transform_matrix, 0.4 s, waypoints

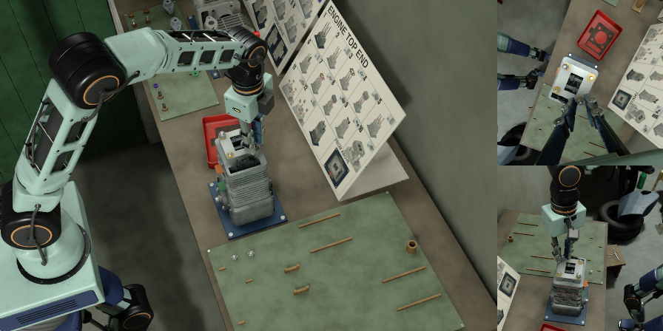R 498 116 253, 0 -1 -100, 77 64 0, 21. Base. Camera 258 -830 1469, 14 58 -80, 95 -31 -7
matrix: -0.637 0.771 0.003 0.498 0.771 0.637 -0.005 0.116 -0.006 -0.001 -1.000 0.253; gripper: 0.021
base: 0.000 0.000 0.000

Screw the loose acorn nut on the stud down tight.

matrix: -0.962 0.273 0.003 0.499 0.273 0.962 -0.004 0.117 -0.004 -0.003 -1.000 0.253; gripper: 0.000
